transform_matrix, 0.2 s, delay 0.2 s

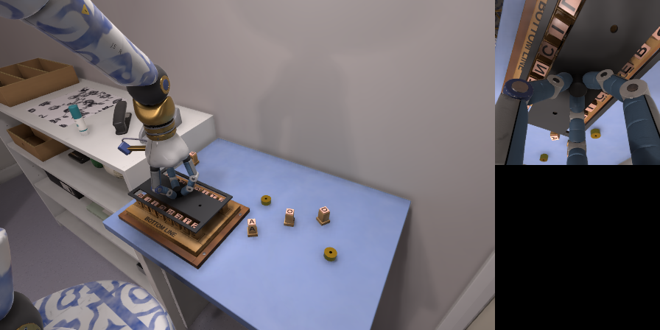R 424 171 85, 0 0 -100, 100 1 0, 14, tips 0 -15 145, 13 7 145, -13 7 145. Base. Camera 131 -263 510, 64 49 -60, 57 -82 -6
matrix: -0.010 1.000 -0.002 0.424 1.000 0.010 -0.004 0.171 -0.004 -0.002 -1.000 0.085; gripper: 0.014; thumb: 0.000 -0.015 0.145; index: 0.013 0.007 0.145; middle: -0.013 0.007 0.145
base: 0.000 0.000 0.000

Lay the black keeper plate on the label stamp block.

matrix: -0.010 1.000 -0.003 0.423 1.000 0.010 -0.004 0.171 -0.003 -0.003 -1.000 0.083; gripper: 0.000; thumb: 0.000 -0.002 0.138; index: -0.003 -0.002 0.134; middle: 0.004 -0.003 0.135
base: 0.000 0.000 0.001
